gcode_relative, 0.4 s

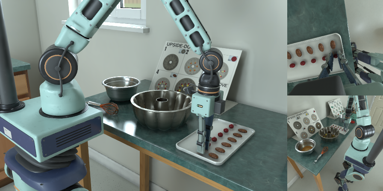R 310 -344 30, -1 0 -100, -100 -3 1, 17. Base. Camera -386 -697 473, 71 62 -34, 66 -75 0

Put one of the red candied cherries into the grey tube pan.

G91 G1 X0.3 Y0.1 Z3.8 A0.0 B0.1 C-0.5 S14.3
